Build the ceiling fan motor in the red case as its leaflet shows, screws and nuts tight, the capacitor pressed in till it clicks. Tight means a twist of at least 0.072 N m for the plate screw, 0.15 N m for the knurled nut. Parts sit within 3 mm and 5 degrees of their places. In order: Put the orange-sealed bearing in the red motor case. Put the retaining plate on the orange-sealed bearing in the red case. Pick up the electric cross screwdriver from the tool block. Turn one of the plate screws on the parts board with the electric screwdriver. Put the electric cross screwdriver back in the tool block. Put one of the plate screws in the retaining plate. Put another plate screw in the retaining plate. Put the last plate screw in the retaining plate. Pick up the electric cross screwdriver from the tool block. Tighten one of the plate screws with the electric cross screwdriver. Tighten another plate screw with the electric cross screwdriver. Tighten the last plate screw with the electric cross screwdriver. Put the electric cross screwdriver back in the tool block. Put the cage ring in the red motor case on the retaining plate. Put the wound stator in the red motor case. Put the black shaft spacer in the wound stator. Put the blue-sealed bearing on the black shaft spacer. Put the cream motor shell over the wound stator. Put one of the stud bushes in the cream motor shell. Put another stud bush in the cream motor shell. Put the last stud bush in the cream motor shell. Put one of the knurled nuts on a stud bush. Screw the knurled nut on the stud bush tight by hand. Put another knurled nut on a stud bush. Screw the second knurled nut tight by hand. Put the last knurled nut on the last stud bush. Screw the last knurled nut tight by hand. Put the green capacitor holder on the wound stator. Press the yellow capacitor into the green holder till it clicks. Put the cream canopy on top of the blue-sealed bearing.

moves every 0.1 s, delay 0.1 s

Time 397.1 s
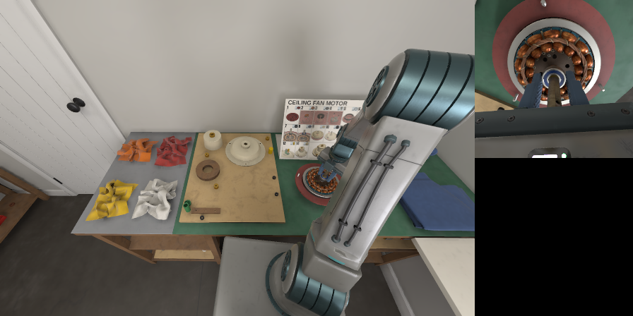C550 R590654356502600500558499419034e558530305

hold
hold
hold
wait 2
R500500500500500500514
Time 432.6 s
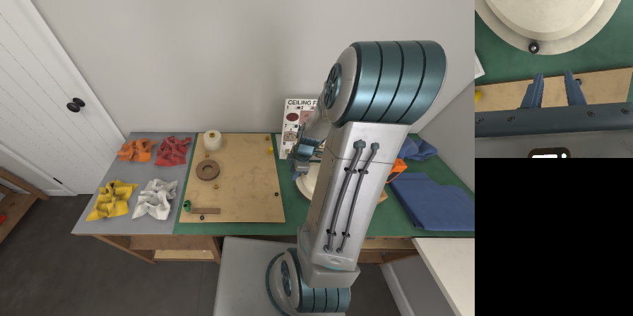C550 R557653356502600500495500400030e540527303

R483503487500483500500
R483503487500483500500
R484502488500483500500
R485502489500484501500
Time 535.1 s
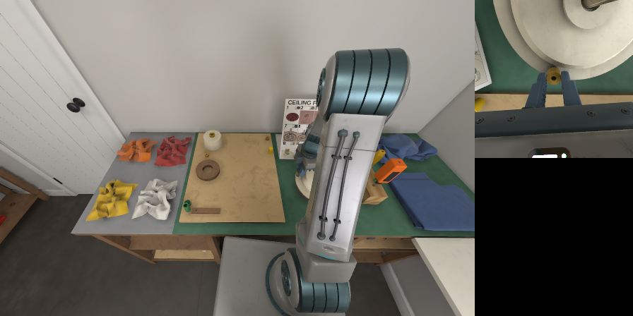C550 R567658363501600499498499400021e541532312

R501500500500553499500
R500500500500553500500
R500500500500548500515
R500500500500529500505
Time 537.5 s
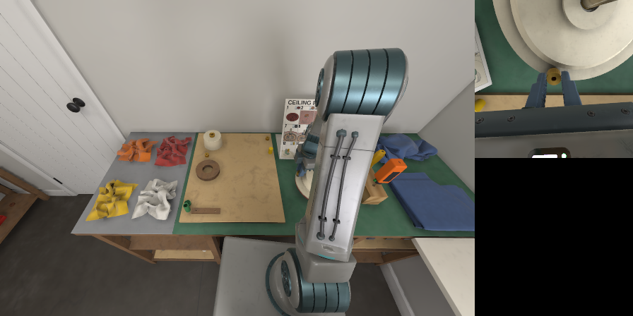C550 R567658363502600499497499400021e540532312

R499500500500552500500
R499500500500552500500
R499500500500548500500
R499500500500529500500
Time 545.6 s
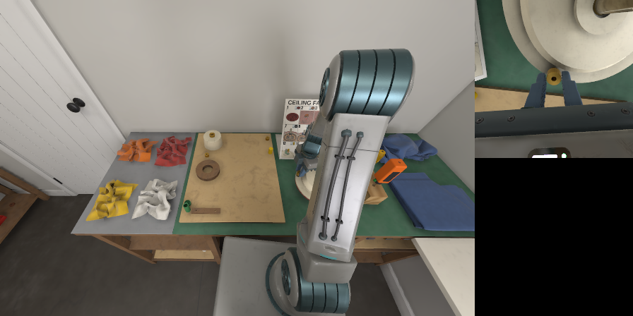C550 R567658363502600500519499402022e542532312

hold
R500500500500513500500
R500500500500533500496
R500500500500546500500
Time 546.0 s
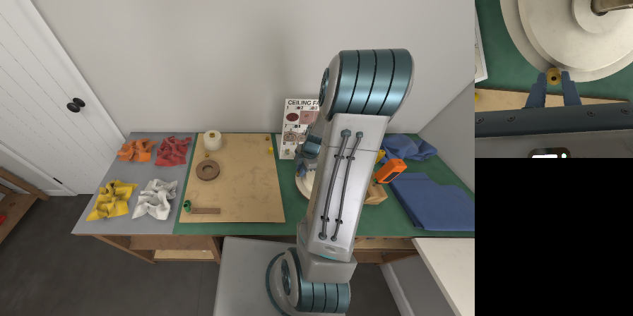C550 R567658363502600500511499401021e542532312

R500500500500550500500
R500500499500550500500
R500500499500550500515
R500500499500538499505
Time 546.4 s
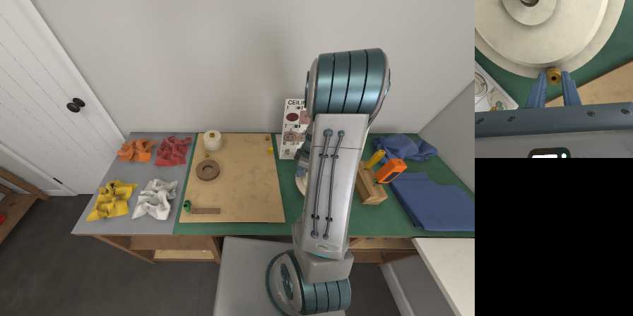C550 R567658362501600499444500417021e536533314

R500499499500518499496
R500500500
R500500500500500500496
hold
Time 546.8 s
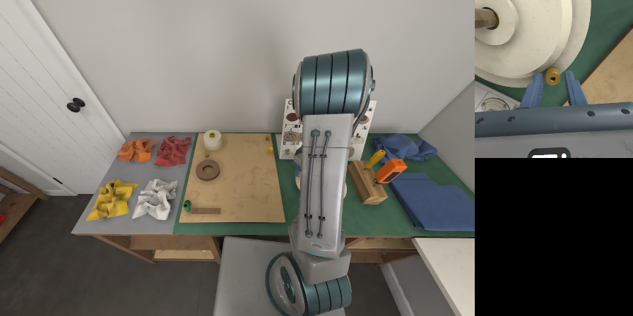C550 R567658361501600499419500441031e532534315

R500500500500499500497
R500500500500486500500
R500500500500467500500
R501500500500454500500
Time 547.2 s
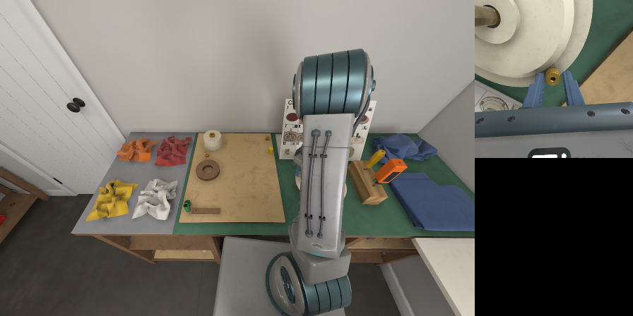C550 R567658362501600499424500435026e533534314

R501500500500450500500
R500500501499450500500
R500500501499450500500
R500500501500463500500
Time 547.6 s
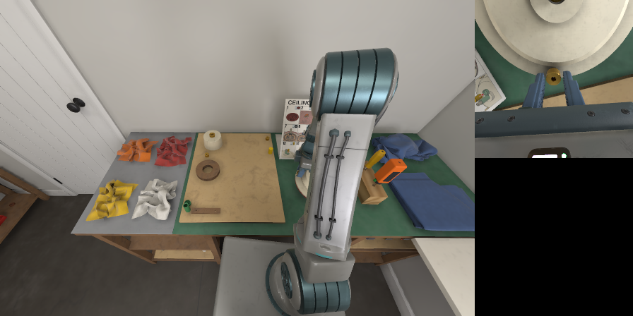C550 R567658363502600499484500401026e539532313

R500499500500483500500
hold
R500500500500500500496
hold
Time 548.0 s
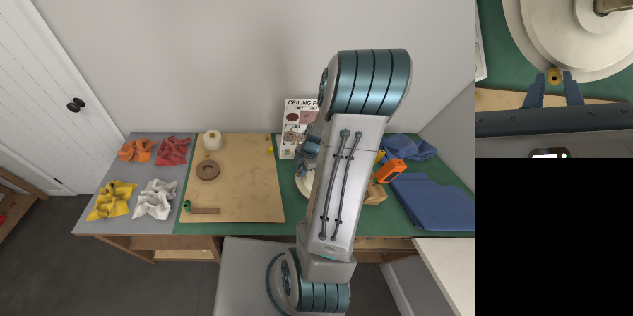C550 R567658363502600500518499402026e542532312

R500500500500501501496
hold
R500500501500500500496
R500500501500512500500
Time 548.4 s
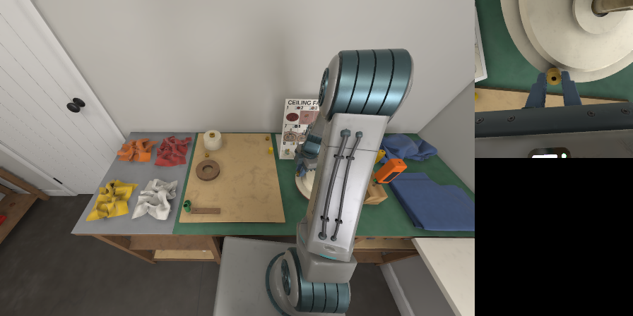C550 R567658363502600499517499401021e542532312

R500500501500532500500
R500499500500546500500
R500499500501550499500
R500499500500550499500
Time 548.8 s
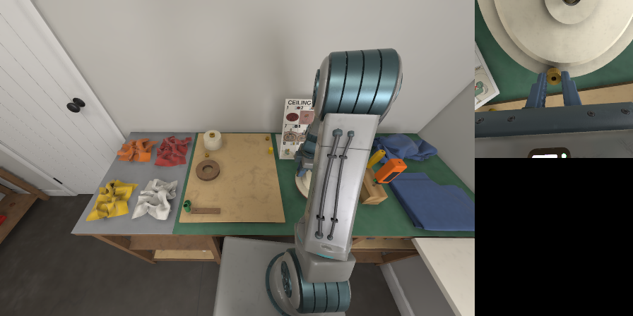C550 R567658363501600499478499402021e539533313

R499499500500550500500
R499499500500537500500
R499499500500517500500
hold
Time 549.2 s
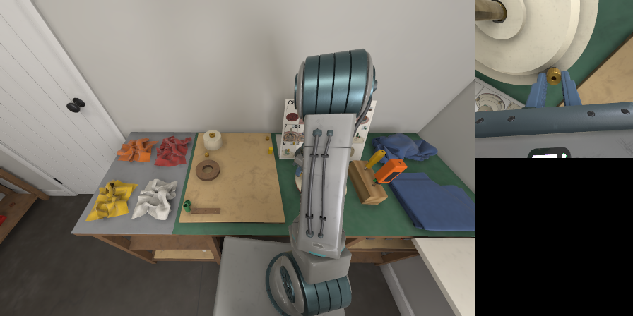C550 R567658362501600498422499437021e532534315

hold
R499499500500499500515
R499499500500499500505
hold
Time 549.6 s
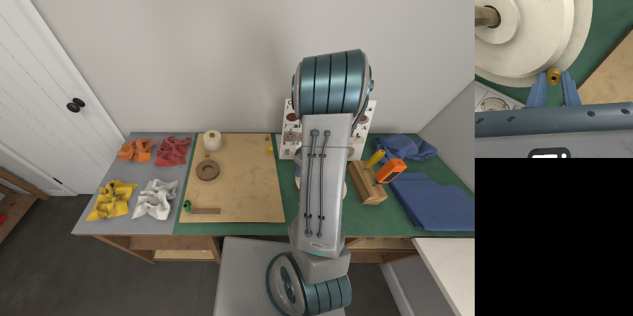C550 R567658362501600498420500440026e532534315

hold
R501501500500496500500
R501501500500478500500
R500501499500460500500
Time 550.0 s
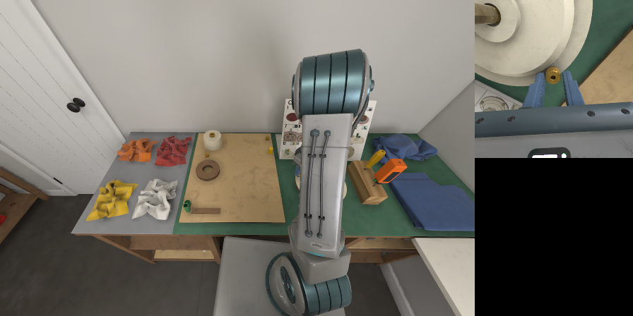C550 R567658362501600498421500438026e532534315

R500500499500452500500
R500500500500451500500
R500500500500450500500
R500500500500455501500
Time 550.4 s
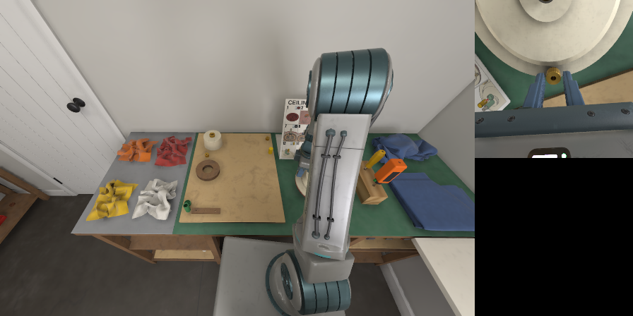C550 R567658363502600499474500403026e538533313

R500500500500473501500
R500500501500491500500
hold
R500500500500500500496
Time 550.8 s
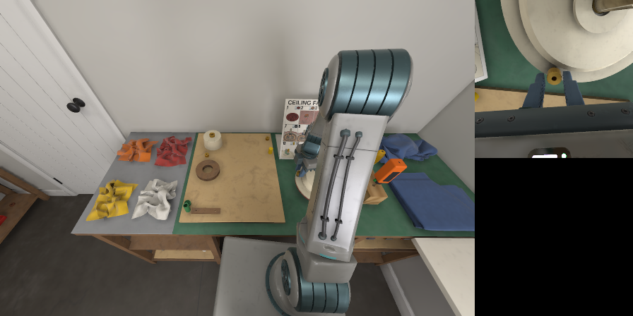C550 R567658363502600500517500401026e542532312

hold
R500500500500500500496
hold
R500500501500501500496
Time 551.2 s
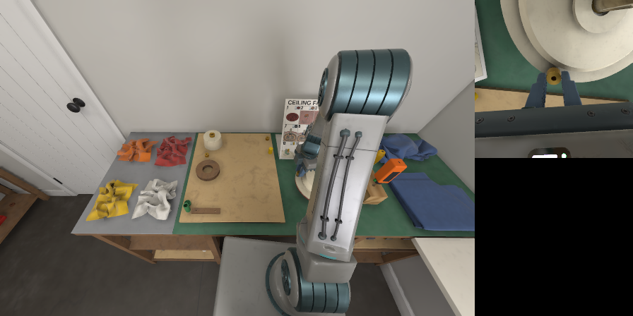C550 R567658363502600500517499401021e542532312

hold
R500500501500505500500
R500500501500522500500
R500500501500539500500
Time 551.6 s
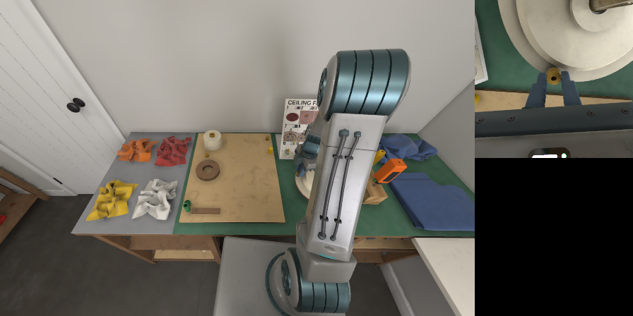C550 R567658363502600499510499401021e541532312

R500500500500548500500
R500500500500550499500
R500500499500549499500
R500500499500544500515
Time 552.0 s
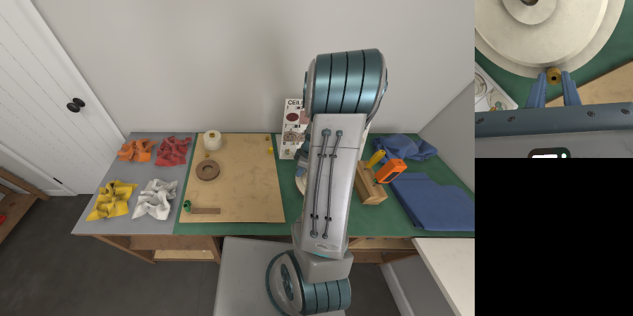C550 R567658362502600498444499417021e536533314

R500500499500527500505
R500499499500510500500
hold
R500500500500495500500
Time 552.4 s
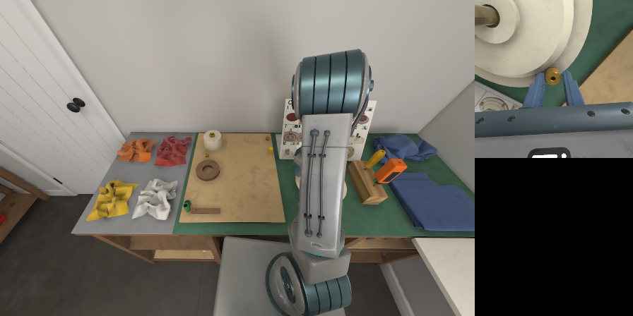C550 R567658362501600498420499440026e532534315

R500500500500478500500
R500500500500460500500
R500499499500452500500
R500499500500451500500
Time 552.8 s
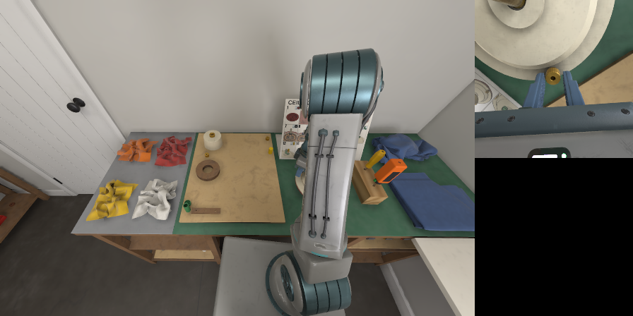C550 R567658362501600498450499414026e535533314

R500500500500451500500
R500500500500456500500
R500500500500474500500
R500500500500491500500
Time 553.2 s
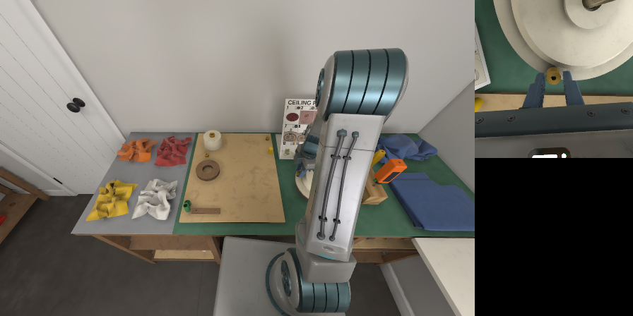C550 R567658363502600500513499401026e540532312

hold
R500500500500500500496
hold
R500500500500500500496
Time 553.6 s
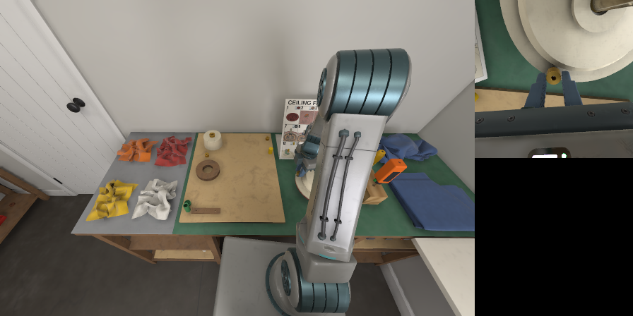C550 R567658363502600500516499401022e541532312

hold
R500500500500505500496
R500500500500522500500
R500500500500539500500
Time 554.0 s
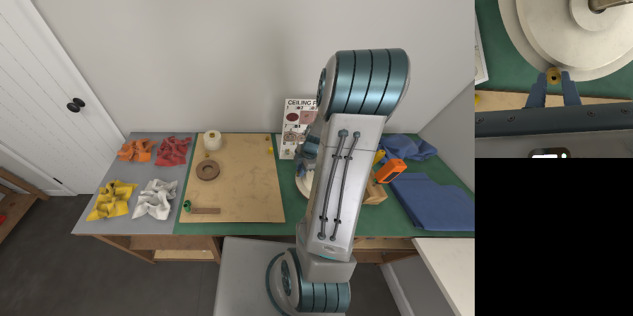C550 R567658363502600500510499400021e541532312

R501500500500547500500
R501500500500549500500e490503503
R501500500500549500500e489503503
R501500500500544500500
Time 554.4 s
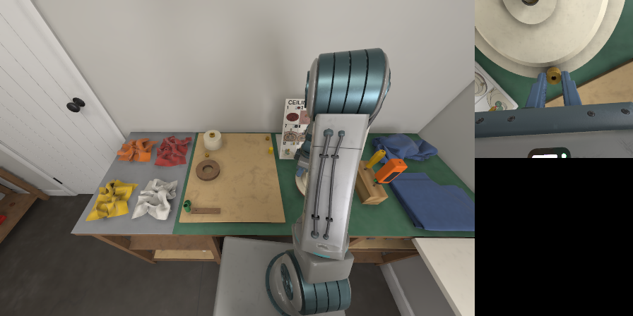C550 R567658362501600498444499417021e536533313

R501500499500526500500
R500500499500509500500
hold
hold
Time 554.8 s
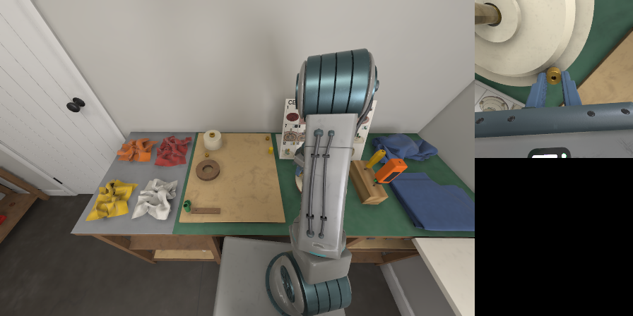C550 R567658362500600499421500439021e533534314

R500500499500500500515
R500500499500500500505
R500500500500499500496
hold
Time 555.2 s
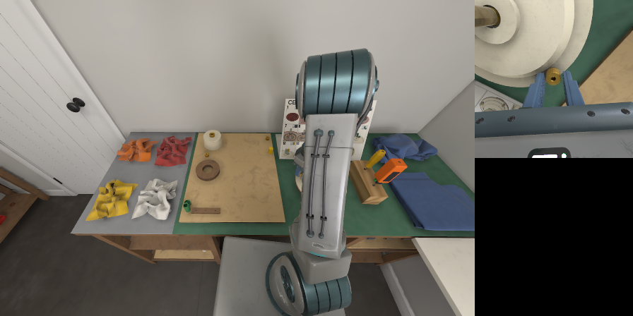C550 R567658362501600499420500439028e533534315

R500500500500495500500
R500500499500478500497
R500500499500461500500
R501500500500453500500
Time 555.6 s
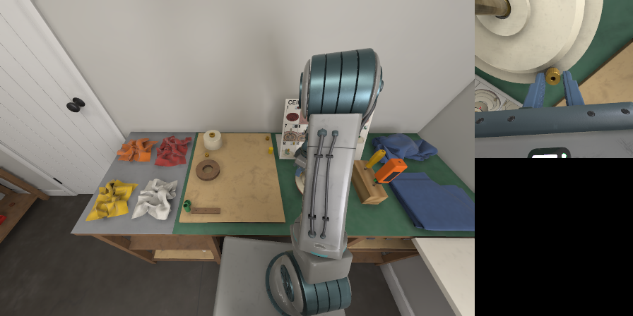C550 R567658362501600499436499423025e535533314

R501500500500452500500
R500500500500452500500
R500499500500457500500
R500499500500474500500
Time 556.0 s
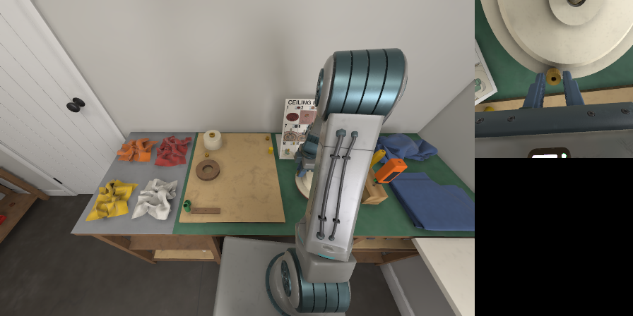C550 R567658363502600500500500400025e540532312

R500500501500491500500
hold
R499500500500500500496
hold
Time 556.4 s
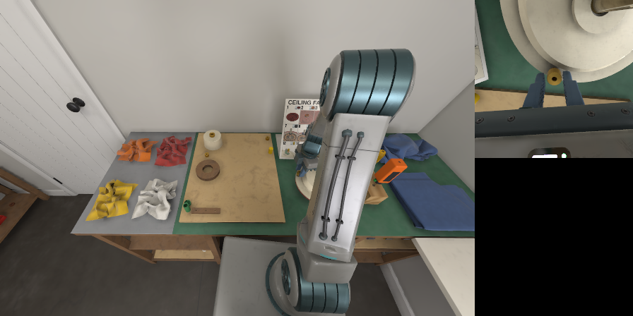C550 R567658363502600500515500401024e542532312

R500500500500500500496
hold
R500500500500505500496
R500500500500522500500
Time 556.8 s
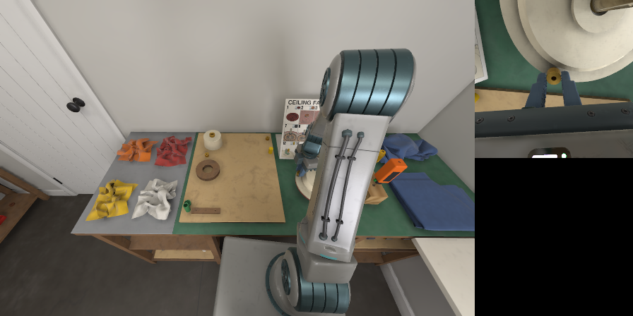C550 R567658363502600500515499401021e542532312

R500500500500539500500
R500500500500546500500
R500500500500548500500
R500500500500548500500
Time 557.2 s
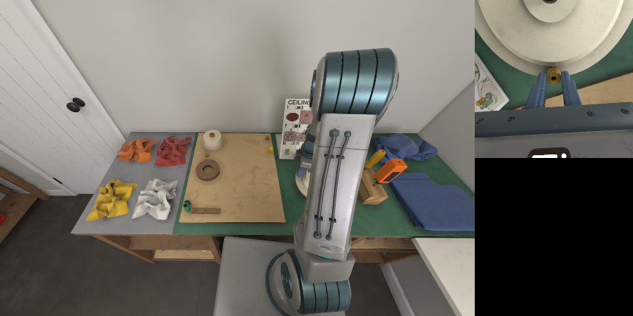C550 R567658362501600499461499408021e538533313

R500500500500543500515
R500500500500526500505
R500500499500509499496
hold
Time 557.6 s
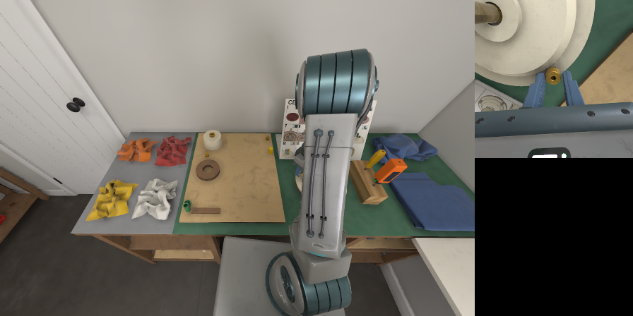C550 R567658362501600498421499438026e533534315

R500500500500495500497
R501499500500479500500
R501499500500462500500
R500499500500453500500
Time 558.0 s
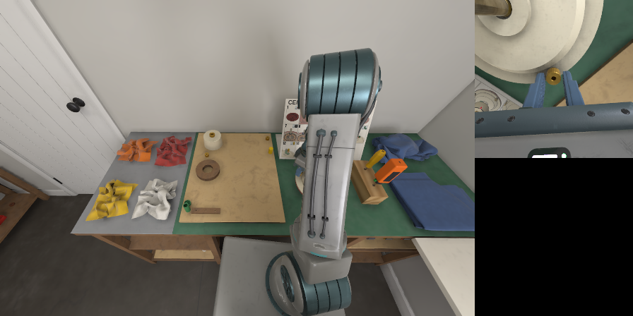C550 R567658362501600499435500424025e534533314

R500500500500452500500
R500500500500452500500
R500500500499457500500
R500499500499474500500
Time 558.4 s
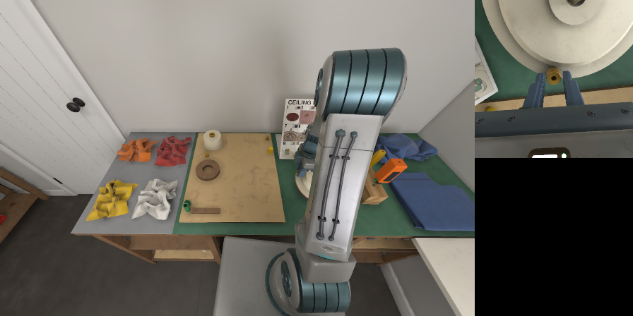C550 R567658363502600500500500400025e540532312

hold
R500500500
R501500500500500500496
hold
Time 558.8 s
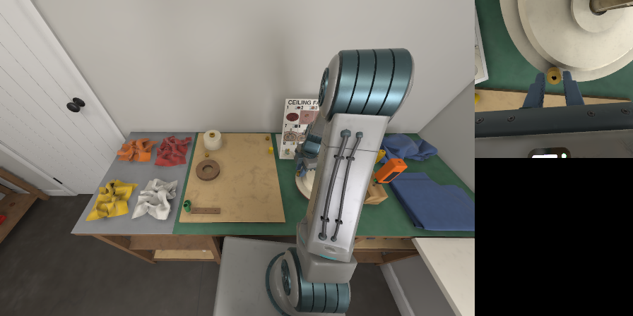C550 R567658363502600499515499401025e542532312

R500500500500501500496
hold
R500500500501505500496
R499501500501521500500
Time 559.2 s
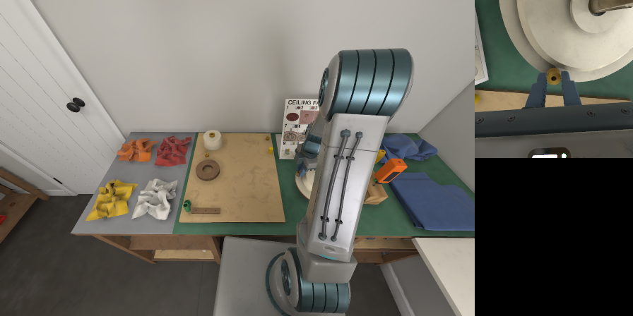C550 R567658363502600499514499401021e542532312

R499501500500538500500
R499501500500546500500
R499501500500547500500
R499501500500547500500
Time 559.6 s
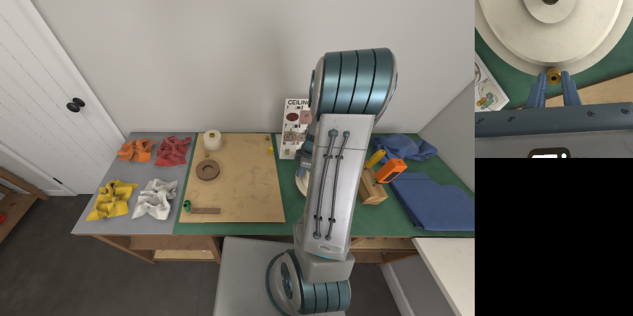C550 R568658362502600499461500408021e538532313

R500501500500543500500
R500501500500527500500
hold
hold
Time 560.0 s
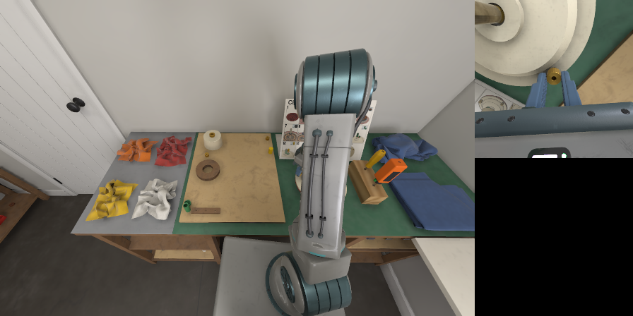C550 R568658362501600498422500438021e533534315

R499501500500500500514
R499501500500500500505
hold
R500500500500488500500
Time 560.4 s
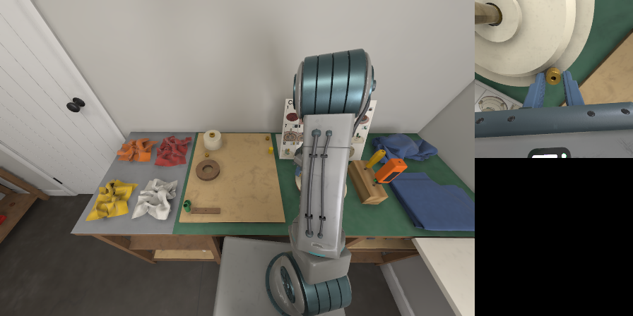C550 R567658362501600498422500438026e532534315

R500500500500469500500
R501500500500457501500
R501500500500453501500
R501500500500453500500
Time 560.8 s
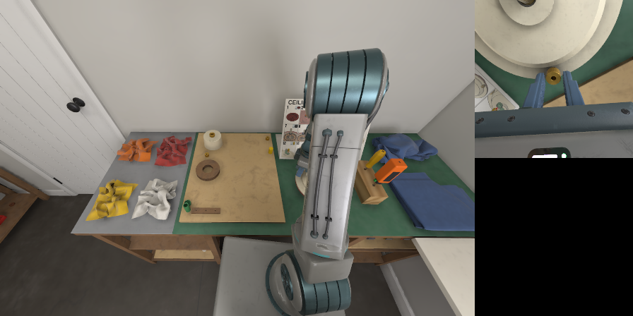C550 R568658362501600499458499409026e536533314

R500500500500453500500
R500499500500465500500
R500499500500484500500
R499500500
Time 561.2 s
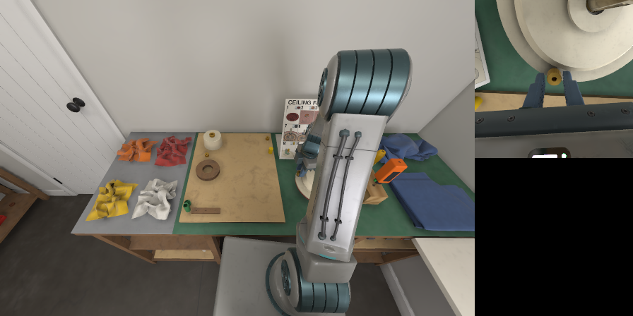C550 R567658363502600500513499401026e541532312

R500501500500500500496
hold
R500500500500500500496
hold
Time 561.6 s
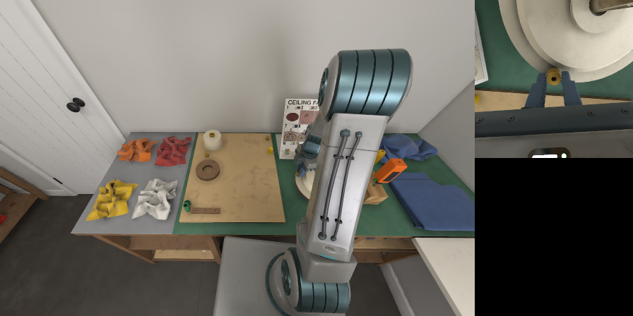C550 R567658363502600500514499401021e542532312

R500500501500501500496
R500500501500512500500
R500500501500531500500
R500500501501543500500
R500500500501546500500
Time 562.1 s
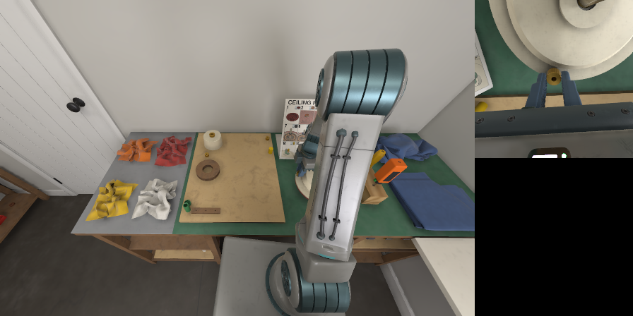C550 R567658363502600499494499400021e540532313

R500500500500547500500
R500500500500547500515
R500500500500535500505
R500500500500516500496
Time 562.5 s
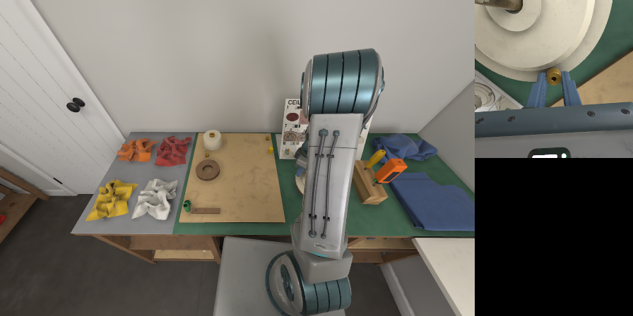C550 R568658362501600498432499427032e534534314

R500500500500504500496
hold
R500500499500487500500
R500499500500469500500
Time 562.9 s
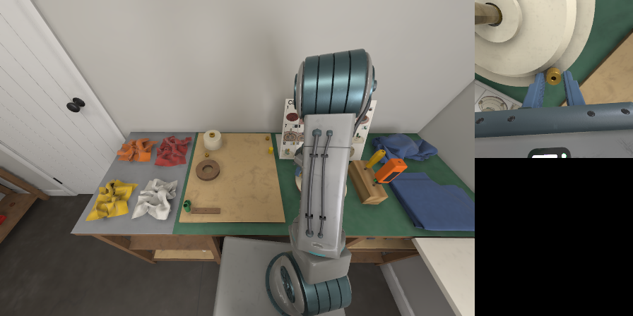C550 R567658362501600498422499438027e533534315

R500499500500457500500
R500500500500454500500
R500501500500454500503
R500500500500454500500
